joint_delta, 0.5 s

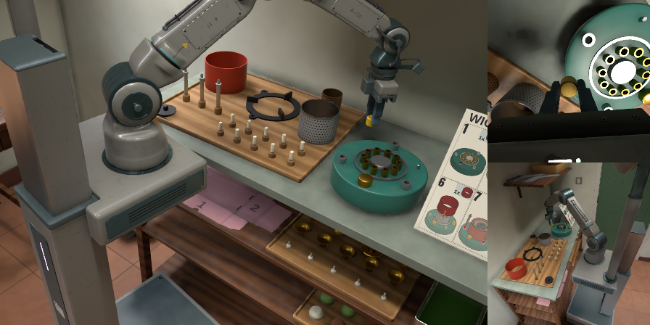R joints 23 46 -11 76 9 59 1, 595 -305 146, 0 -1 -100, -59 -81 1, 27. Torso joints 586. Base. Camera -450 -823 786, 59 55 -59, 71 -71 4

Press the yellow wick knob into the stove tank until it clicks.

R621635488250519613477490 B500500500
